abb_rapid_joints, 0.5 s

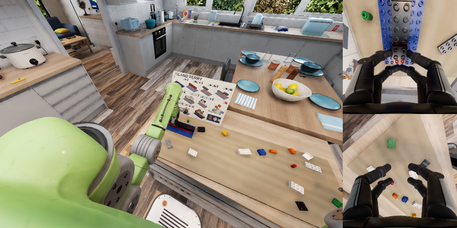R joints 40 26 73 12 121 146 -70, 487 -543 151, 0 0 -100, -87 49 0, 36, tips 18 -26 146, 18 26 147, -18 26 147, -18 -26 147. L joints 6 -7 83 35 57 -144 55, 529 247 64, 0 0 -100, -100 -7 0, 25, tips 18 19 146, 18 -22 146, -18 -5 142, -18 6 142. Torso joints 706. Base. Camera 103 35 670, 59 31 -75, 46 -89 0
T_ROB_R: MoveAbsJ [40.5,26.5,73.0,12.3,121.5,146.0,-69.8], vmax, fine, tool0;
T_ROB_R: g_MoveTo 35.9;
T_ROB_R: Set_thumb [18.5,-26.0,146.3];
T_ROB_R: Set_index [18.4,26.0,146.6];
T_ROB_R: Set_middle [-18.4,25.5,146.8];
T_ROB_R: Set_ring [-18.4,-25.7,146.6];
T_ROB_L: MoveAbsJ [6.5,-7.1,83.4,34.8,57.1,-144.1,54.9], vmax, fine, tool0;
T_ROB_L: g_MoveTo 25.3;
T_ROB_L: Set_thumb [18.1,19.5,146.1];
T_ROB_L: Set_index [18.4,-21.8,146.1];
T_ROB_L: Set_middle [-18.4,-5.1,141.7];
T_ROB_L: Set_ring [-18.4,5.7,141.7];
Set_torso [705.6];
Set_base [0.0,0.0,0.0];

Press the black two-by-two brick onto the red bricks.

T_ROB_R: Set_thumb [18.5,-25.6,146.4];
T_ROB_R: Set_index [18.4,26.3,146.7];
T_ROB_R: Set_middle [-18.4,25.9,146.9];
T_ROB_R: Set_ring [-18.4,-26.0,146.7];
T_ROB_L: MoveAbsJ [5.8,-7.6,83.7,34.9,56.9,-143.8,55.3], vmax, fine, tool0;
T_ROB_L: g_MoveTo 10.5;
T_ROB_L: Set_thumb [18.2,-0.5,137.2];
T_ROB_L: Set_index [18.4,8.3,133.1];
T_ROB_L: Set_middle [-18.4,9.0,133.7];
T_ROB_L: Set_ring [-18.4,-8.5,134.6];
Set_base [0.0,0.1,0.0];
